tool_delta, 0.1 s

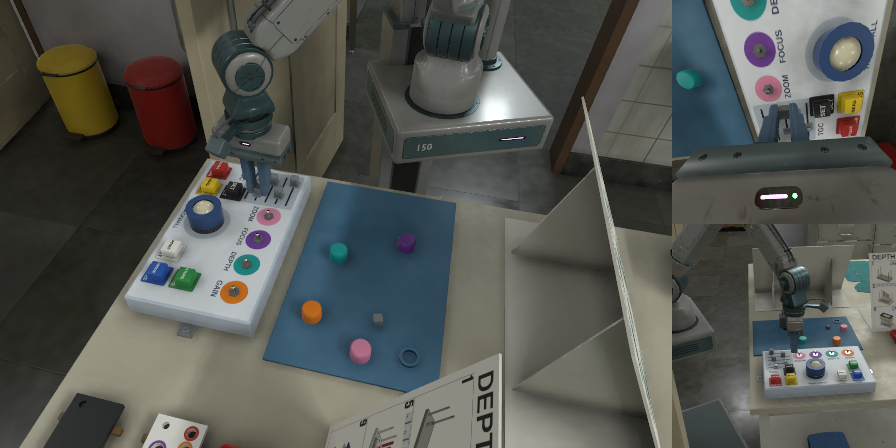R -123 562 611, 0 100 0, -96 0 29, 13. Camera 645, 1 73 68, 100 -1 0

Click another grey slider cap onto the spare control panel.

R477518508500500494487
